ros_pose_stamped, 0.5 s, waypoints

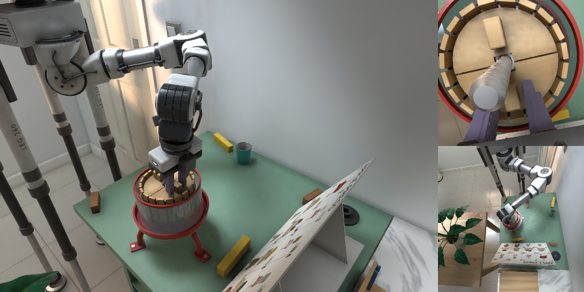R 672 -113 198, -16 5 -99, 25 97 0, 27. Base. Camera 1012 -516 646, -40 73 -55, 88 47 -2
pose: {position: {x: 0.6719, y: -0.1131, z: 0.1982}, orientation: {x: -0.125, y: -0.988, z: -0.012, w: 0.084}}
gripper: {position: 0.0271}
base: {forward: 0.0000, left: 0.0000, turn_left: 0.000}

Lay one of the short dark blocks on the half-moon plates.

pose: {position: {x: 0.6778, y: -0.1145, z: 0.2627}, orientation: {x: -0.125, y: -0.989, z: -0.013, w: 0.083}}
